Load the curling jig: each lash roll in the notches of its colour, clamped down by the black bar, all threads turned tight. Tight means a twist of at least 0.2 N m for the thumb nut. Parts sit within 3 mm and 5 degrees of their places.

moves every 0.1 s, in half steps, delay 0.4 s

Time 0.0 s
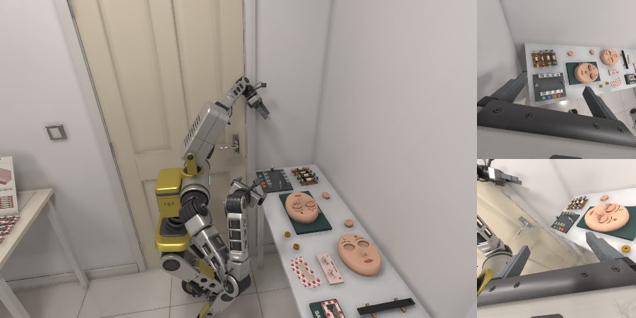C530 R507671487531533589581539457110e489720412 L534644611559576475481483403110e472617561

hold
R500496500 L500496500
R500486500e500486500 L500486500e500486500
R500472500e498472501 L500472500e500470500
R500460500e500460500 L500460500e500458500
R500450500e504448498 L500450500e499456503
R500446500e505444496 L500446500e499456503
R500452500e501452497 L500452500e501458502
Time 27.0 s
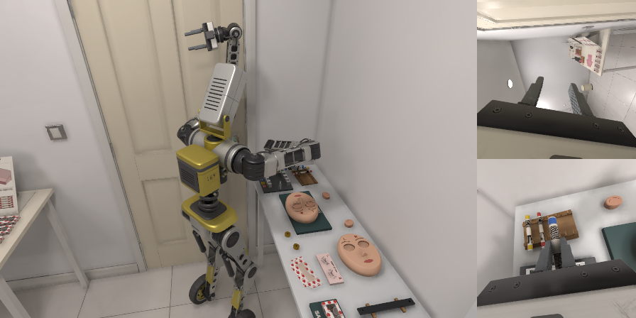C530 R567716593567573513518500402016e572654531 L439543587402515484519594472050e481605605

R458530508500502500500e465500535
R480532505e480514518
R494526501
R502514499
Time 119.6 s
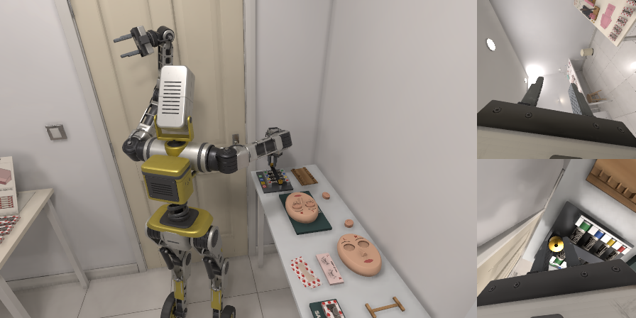C530 R542725614500600500565500424026e544647545 L374543554422515439530594485050e402605590

R499500503500608500500
R499500503500608500500
R499500503500606500500
R501500502500606500500e495492509
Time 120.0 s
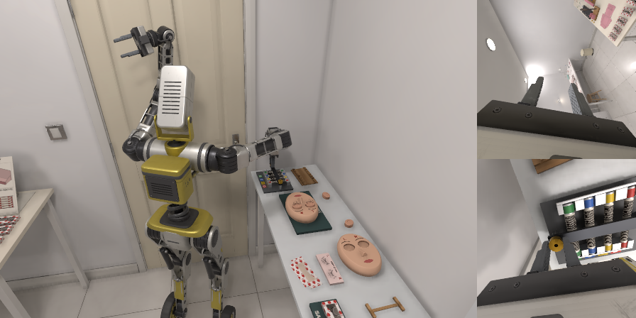C530 R542725614500600500503500400026e544647546 L374543553422515439530594485050e402605590

R501500502500600500500
R501500502500564500500
R499500503500524500500
hold
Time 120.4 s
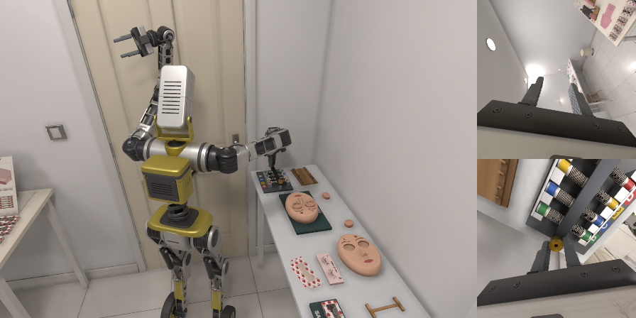C530 R542725614500600500432500427026e543646546 L375543553422515439530594485050e402605590

hold
R498500501500500500510
R498500501500500500508
hold
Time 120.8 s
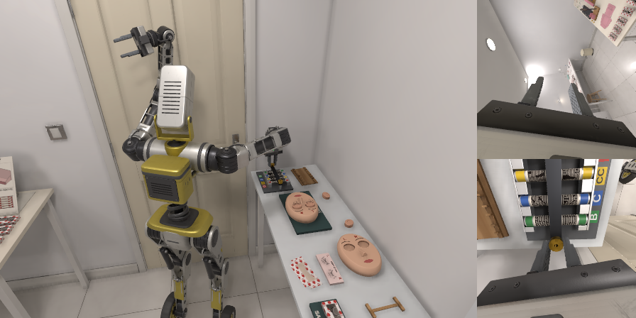C530 R543725615500600500406500467026e543645547 L374543553422515439530594485050e402605590

hold
R502502499500492500500
R502502499500456500500
R502500499500416500500
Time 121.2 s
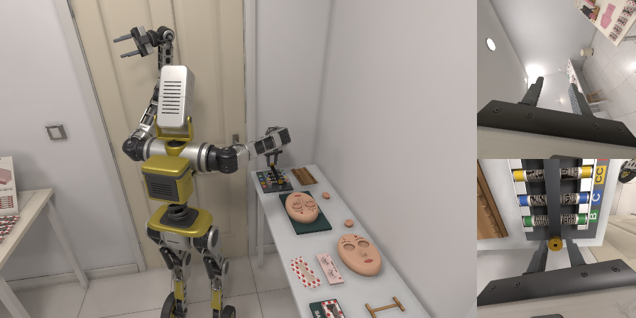C530 R542725615500600500406500467034e543645547 L374543554422515439530594485050e402605590

R501500497500396500500
R499500498500392500500
R502500499500392500500
R502500499500392500500
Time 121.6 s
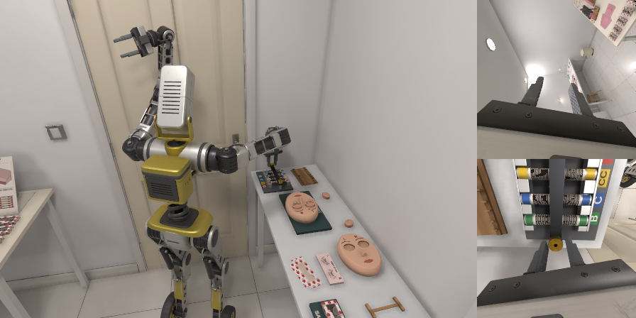C530 R542725615500600500411500455034e543645547 L374543554422515439530594485050e402605590

R501500497500392500500e501498497
R499500498500390500500
R500498500500390500500
R500500500500392500500
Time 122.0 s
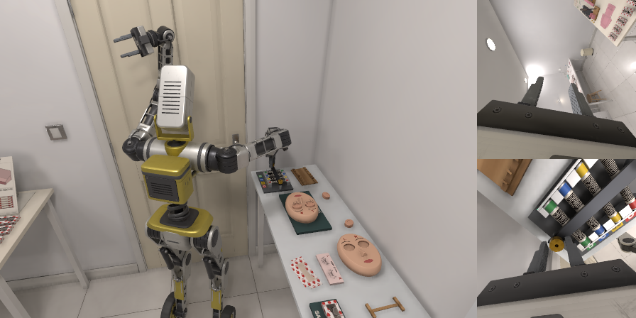C530 R543725614500600500468500405034e543647546 L374543554422515439530594485050e402605590

R500500500500392500500
R500500500500392500500
R500500500500392500500
R500500500500392500500
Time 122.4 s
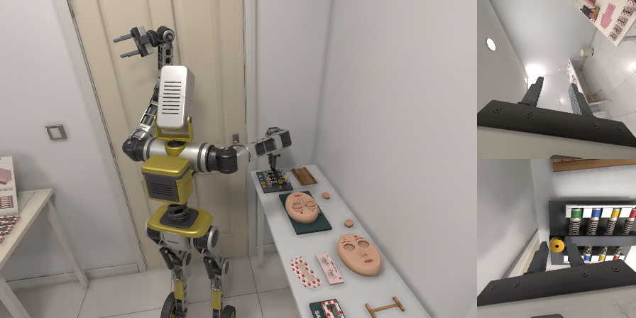C530 R543725614500600500554500416034e544647546 L374543554422515439530594484050e402605590

R500500500500392500500
R500500500500392500500e501498502
R500500500500392500500
R500500500500392500500
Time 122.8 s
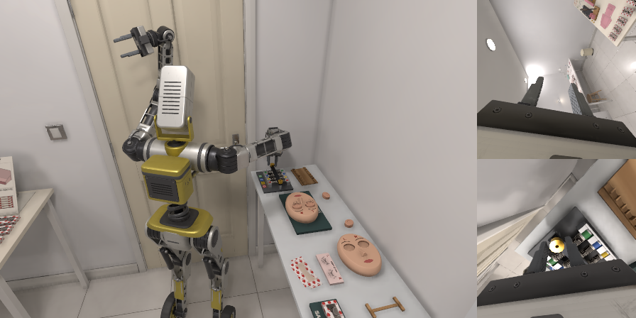C530 R543725614500600500595500470034e544648545 L374543554422515439530594485050e402605590

R500500500500392500500
R500500500500392500500
R500500500500392500500
R500502500500390500500
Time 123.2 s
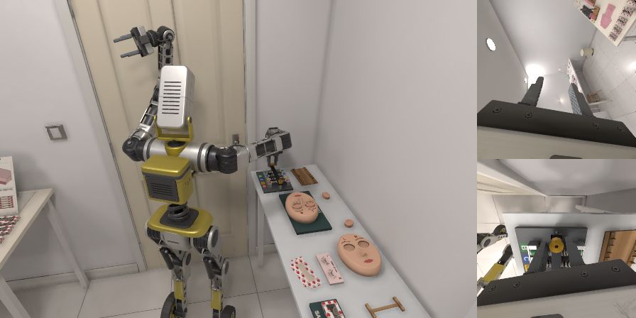C530 R543725614500600500588500547034e544649545 L374543554422515439530594485050e402605590

R500502500500390500500
R500500500500392500500e500496500
R500498500500392500500
R500498500500400500500
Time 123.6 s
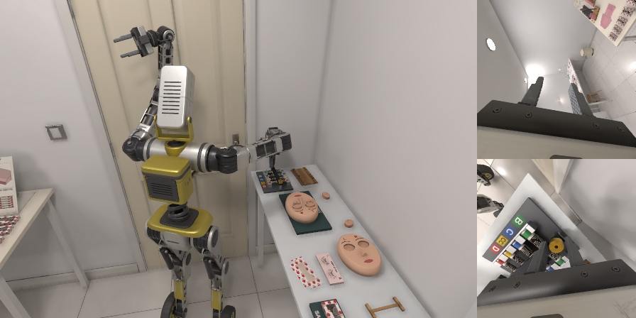C530 R543725614500600500529500596034e544650545 L374543554422515439530594485050e402605590

R500502500500436500500
R500500500500476500500
hold
R500500500500500500492
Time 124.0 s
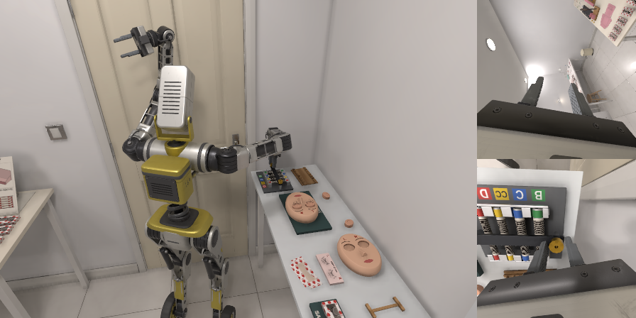C530 R543725614500600500451500587034e544650545 L374543554422515439530594485050e402605590

hold
hold
R500500500500500500492
hold
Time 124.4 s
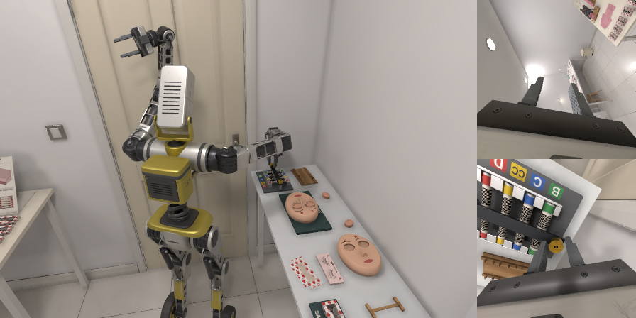C530 R543725614500600500429500570034e545650544 L374543554422515439530594485050e402605590

hold
R500500500500508500500
R500500500500544500492
R500500500500584500500
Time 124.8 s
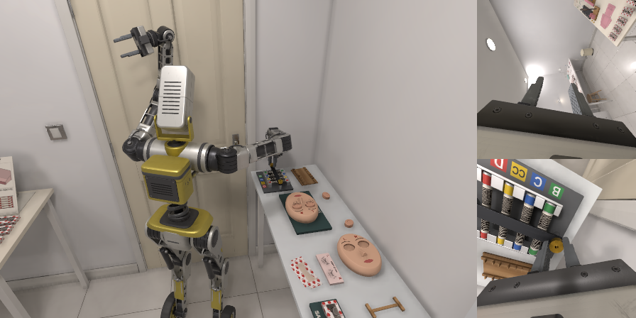C530 R543725614500600500429500570024e545651544 L374543553422515439530594485050e402605590

R500500500500604500500
R500500500500608500500
R500500500500608500500e499492503
R500500500500608500500
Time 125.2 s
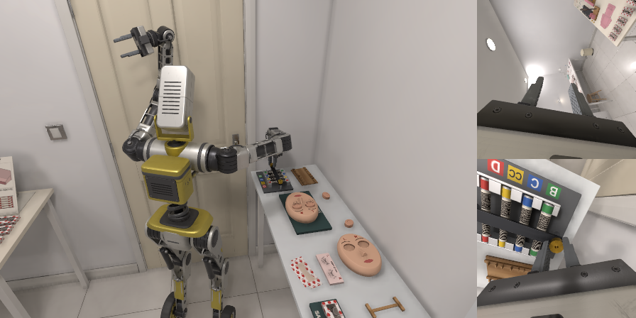C530 R543725614500600500445500584024e545651544 L374543554422515439530594485050e402605590

R500500500500608500500
R500500500500610500500
R500500500500610500500
R500500500500608500500
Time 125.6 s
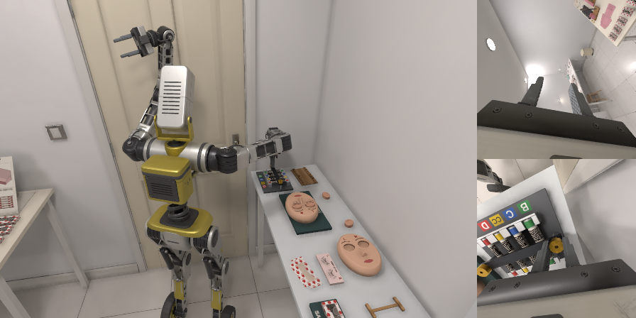C530 R543725614500600500511500599024e544650545 L374543554422515439530594485050e402605590

R500500500500608500500e500492504
R500500500500608500500
R500500500500608500500
R500500500500608500500
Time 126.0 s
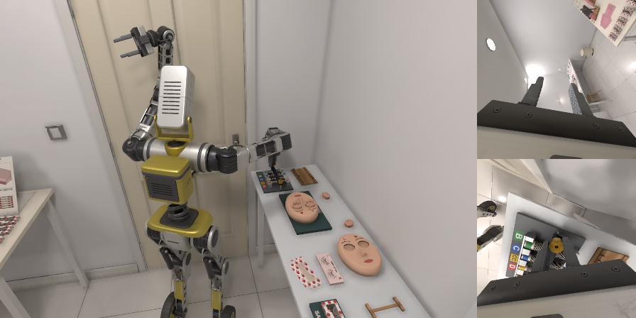C530 R543725614500600500585500553024e544649545 L374543554422515439530594485050e402605590

R500500500500608500500
R498500501500610500500
R498500501500610500500
R498500501500608500500e496490502
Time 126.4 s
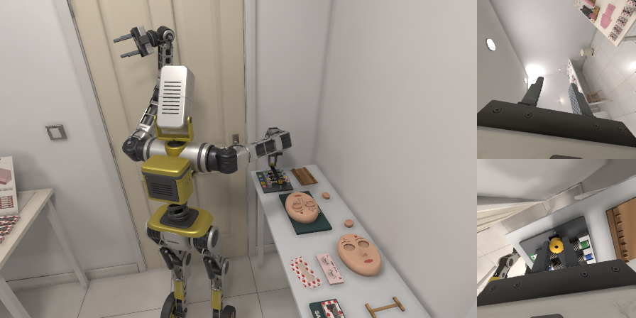C530 R543725614500600500597500477024e544648545 L374543554422515439530594484050e402605590

R498500501500608500500
R498500501500608500500
R498500501500608500500
R498500501500608500500
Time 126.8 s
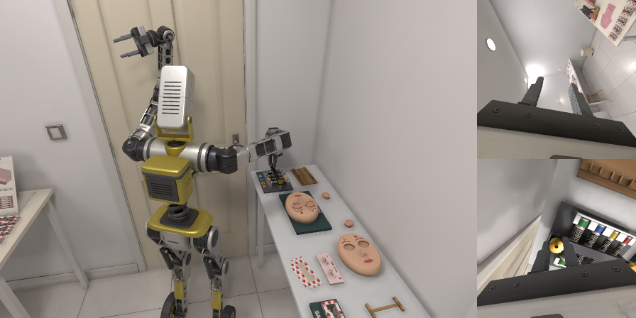C530 R543725614500600500560500420024e544648546 L374543554422515439530594485050e402605590

R498500501500608500500
R498500501500608500500
R498500501500608500500e496486502
R498500501500602500500
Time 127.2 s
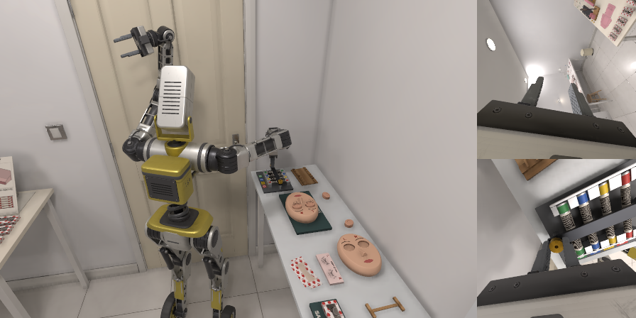C530 R543725614500600500485500401024e543647546 L375543553422515439530594485050e402605590

R498500501500566500500
hold
hold
hold
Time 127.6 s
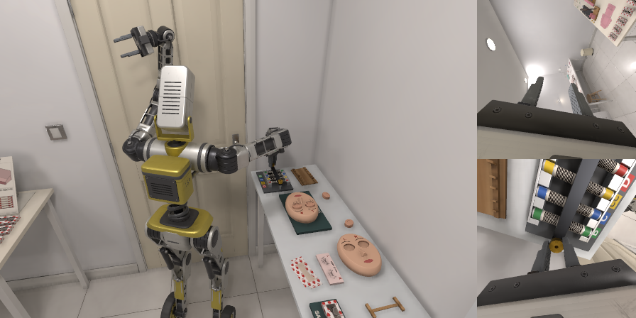C530 R543725614500600500414500449024e543645547 L374543553422515439530594485050e402605590

R498500501500500500510
hold
hold
R502500499
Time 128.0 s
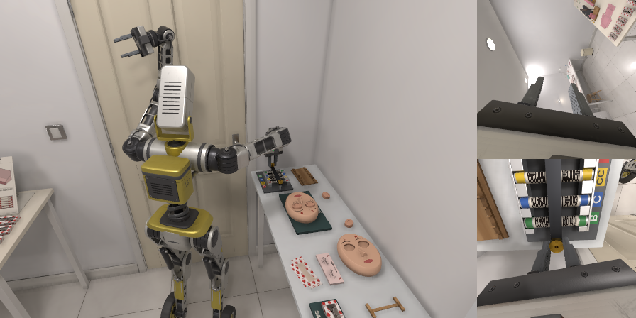C530 R543725614500600500406500467024e543645547 L375543553422515439530594485050e402605590

R502500499500476500500
R502500499500434500500
R500500500500404500500
R500500500500394500500
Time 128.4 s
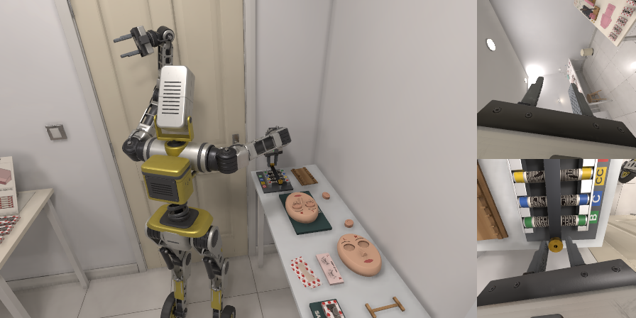C530 R543725614500600500406500467034e543645547 L374543554422515439530594485050e402605590

R500500500500394500500
R502500499500394500500
R502500499500394500500
R500500500500392500500
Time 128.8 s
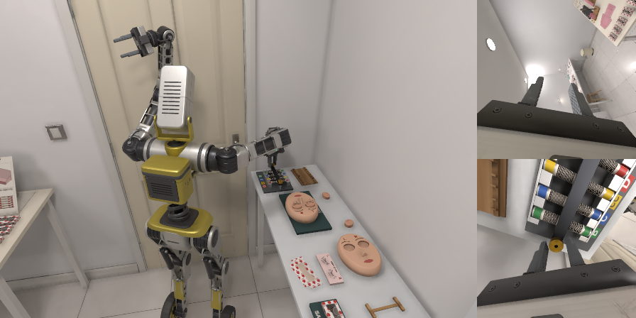C530 R543725614500600500441500419034e543646546 L374543554422515439530594485050e402605590

R500500500502392499500
R500500500502392499500e501500502
R500500500500394500500
R499500503500394500500
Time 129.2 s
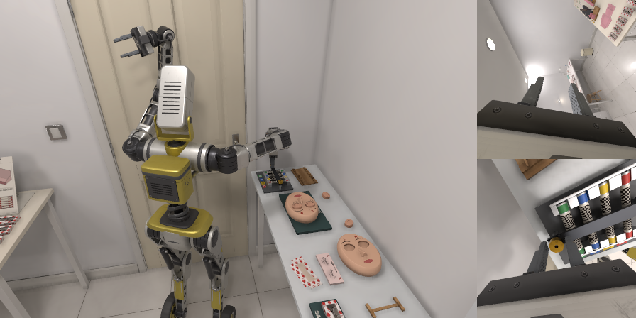C530 R543725614500600500505500400034e544647546 L374543554422515439530594485050e402605590

R500500500500392500500
R500500500500392500500
R500500500500394500500
R500500500500394500500
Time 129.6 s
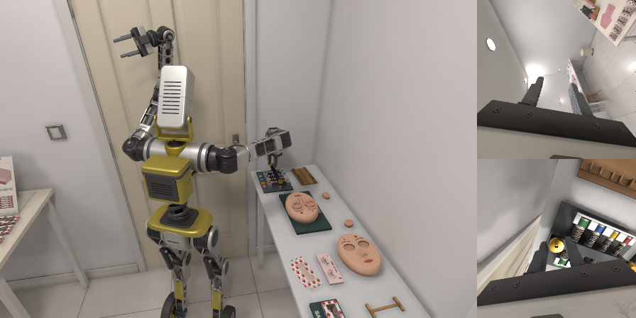C530 R543725614500600500574500433034e544647546 L374543554422515439530594485050e402605590

R500500500500392500500
R500500500500392500500e500498500
R500500500500394500500
R500500500500394500500
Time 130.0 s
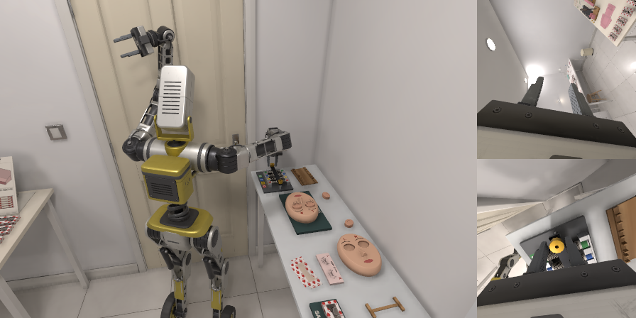C530 R543725614500600500599500515034e544649545 L374543554422515439530594485050e402605590

R500502500500392500500
R500500500500392500500
R500500500500394500500
R500500500500394500500
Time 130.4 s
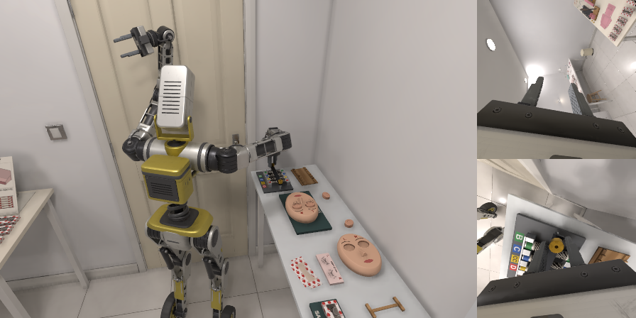C530 R543725614500600500567500574034e544649545 L374543554422515439530594485050e402605590

R500500500500392500500
R502500499500392500500e500498504
R500500500500394500500
R500498500500394500500
